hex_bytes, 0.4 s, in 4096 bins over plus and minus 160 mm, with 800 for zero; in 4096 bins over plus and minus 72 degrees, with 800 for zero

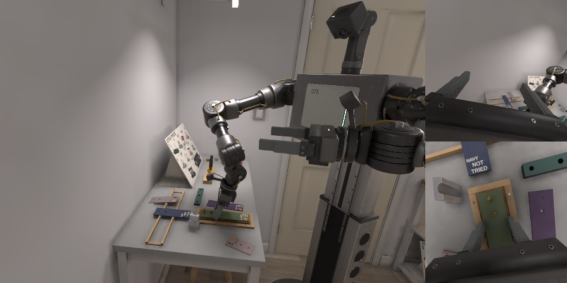R 46 561 819, -30 95 3, 9 -1 100, 51. L 132 122 457, -90 7 42, 42 -1 91, 110. Base. Camera 593, 1 29 96, 100 -5 0

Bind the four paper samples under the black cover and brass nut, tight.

7F37FB820800800800A32800800800800800800000800800800
